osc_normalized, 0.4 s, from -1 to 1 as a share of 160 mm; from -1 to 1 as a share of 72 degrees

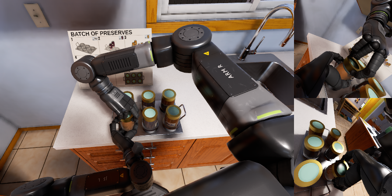R 376 -53 115, 0 0 -100, -73 -69 -1, 54, tips 15 11 125, 24 81 125, 7 80 125, -10 43 56, -22 42 51. L 373 -50 69, 84 -49 -21, -51 -86 0, 59, tips 15 -9 124, 24 -83 125, 6 -83 125, -10 -42 56, -22 -42 51. Base. Head -20 50. Camera 64 -26 569, 61 -22 -76, -34 -94 0

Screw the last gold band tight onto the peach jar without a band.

[-0.003, -0.004, -0.010, 0.001, 0.000, 0.065, 0.18, 0.000, 0.000, 0.000, 0.000, 0.000, 0.000, 0.000, 0.000, 0.000, 0.000, 0.000, 0.000, 0.000, 0.000, 0.000, -0.003, 0.000, 0.001, 0.000, 0.000, 0.000, 0.07, 0.000, 0.000, 0.000, 0.000, 0.000, 0.000, 0.000, 0.000, 0.000, 0.000, 0.000, 0.000, 0.000, 0.000, 0.000, 0.000, 0.000, 0.000, 0.000, 0.000]
